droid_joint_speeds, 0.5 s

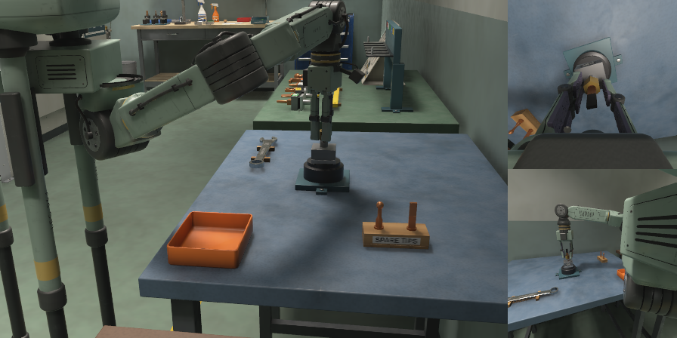R joints 43 113 -76 103 116 -97 -91, 666 112 985, 0 0 -100, 40 92 0, 33. Torso joints 603. Base. Camera 564 -1074 1292, -5 95 -32, 100 4 -2

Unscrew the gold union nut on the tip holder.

[0.00, -0.03, 0.02, 0.01, -0.02, -0.02, 2.00, 0.72, 0.002, 0.000, 0.000, 0.000]
